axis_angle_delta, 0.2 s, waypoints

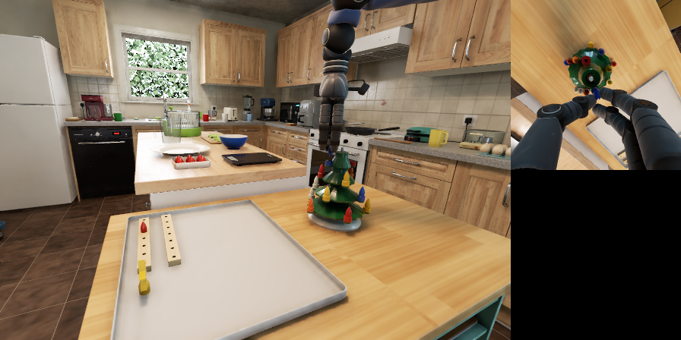R 695 -327 225, -5 5 -100, -49 87 7, 0, tips 0 -10 177, 15 15 178, -15 5 176. Base. Camera 370 261 318, 69 -67 -26, -69 -72 3

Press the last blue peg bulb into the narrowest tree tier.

position: 0.2 -0.1 -0.6; rotation: 0.59 0.81 0.01 2.2; thumb: 0.0 0.8 -0.3; index: 0.0 -1.3 -0.5; middle: 0.0 -0.1 -0.1
base: 0.0 0.0 0.0
